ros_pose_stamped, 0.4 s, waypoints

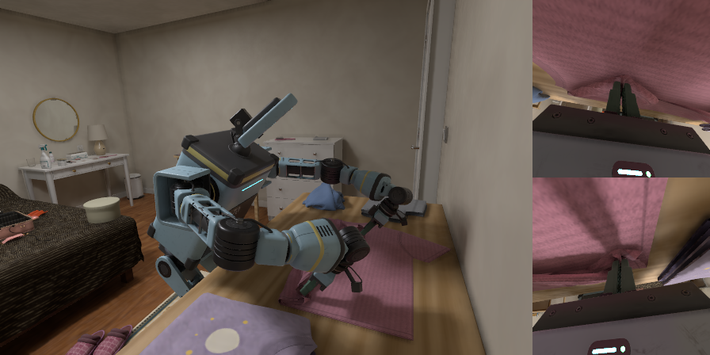R 450 -223 811, -61 1 -79, -1 -100 0, 3. L 557 234 815, -61 0 -79, 0 -100 -1, 6. Base. Camera 680 -947 1333, -41 88 -24, 91 42 -4
right_pose: {position: {x: 0.4499, y: -0.2230, z: 0.8112}, orientation: {x: -0.947, y: 0.004, z: 0.320, w: 0.002}}
right_gripper: {position: 0.0033}
left_pose: {position: {x: 0.5575, y: 0.2336, z: 0.8153}, orientation: {x: -0.946, y: -0.001, z: 0.324, w: 0.003}}
left_gripper: {position: 0.0056}
base: {forward: 0.0000, left: 0.0000, turn_left: 0.000}

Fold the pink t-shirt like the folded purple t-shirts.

right_pose: {position: {x: 0.4460, y: -0.2241, z: 0.8089}, orientation: {x: -0.941, y: 0.004, z: 0.337, w: 0.001}}
right_gripper: {position: 0.0183}
left_pose: {position: {x: 0.5597, y: 0.2337, z: 0.8142}, orientation: {x: -0.942, y: -0.002, z: 0.336, w: 0.006}}
left_gripper: {position: 0.0096}
